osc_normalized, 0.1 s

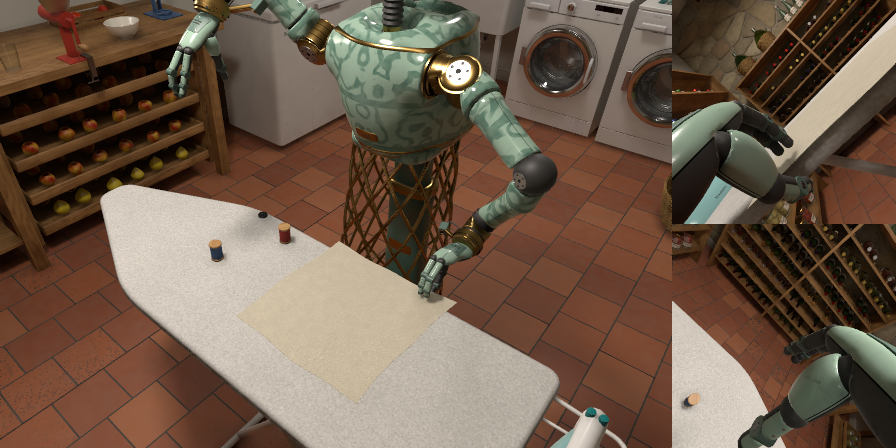R 431 -145 1256, 0 0 -100, 100 0 0, 81, tips 13 -10 103, 18 89 104, 3 90 105. L 272 276 882, 62 -1 -78, -78 0 -62, 35, tips 13 -16 104, 17 -63 105, 3 -64 105. Camera 958 620 1618, -60 -52 -61, -65 76 0

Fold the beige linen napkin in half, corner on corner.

[-0.002, 0.001, 0.001, 0.000, 0.000, 0.000, -1.00, 0.000, 0.000, 0.000, 0.000, 0.000, 0.000, 0.000, 0.000, 0.000, 0.041, -0.001, 0.008, 0.002, -0.055, 0.013, 0.29, 0.001, -0.029, -0.006, 0.000, 0.021, -0.006, 0.000, 0.009, 0.000]
